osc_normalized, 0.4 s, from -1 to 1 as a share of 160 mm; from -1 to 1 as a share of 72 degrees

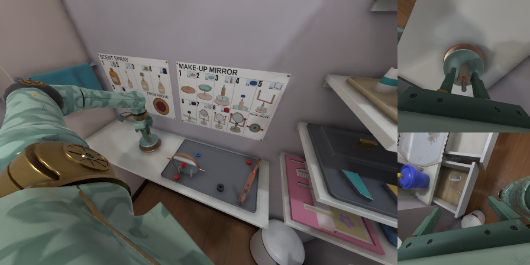R 262 -271 953, -4 -54 -84, -75 57 -33, 110. L 316 620 971, 1 0 -100, 69 72 1, 36. Base. Head 42 41. Camera 106 57 1455, 56 51 -65, 67 -74 0

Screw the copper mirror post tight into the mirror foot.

[0.000, 0.000, 0.000, 0.000, 0.000, 0.000, -1.00, -0.001, 0.002, 0.001, -0.003, 0.000, 0.052, 0.34, 0.000, 0.000, 0.000, 0.000, 0.000]
